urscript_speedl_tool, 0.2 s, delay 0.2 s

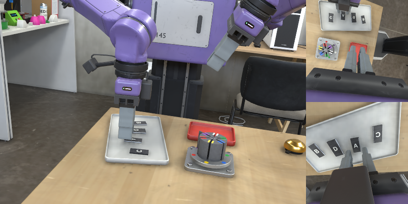R -31 303 702, 0 100 0, -4 0 -100, 27. L 144 141 724, -43 88 21, 16 -16 97, 10. Camera 331, 3 32 95, 100 -9 0

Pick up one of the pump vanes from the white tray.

speedl(in_tool([0.001, -0.002, 0.005, 0.00, 0.00, 0.00]), a=5) # right
rq_move(182) # right
speedl(in_tool([0.000, 0.000, 0.000, 0.00, 0.00, 0.00]), a=5) # left
rq_move(228) # left
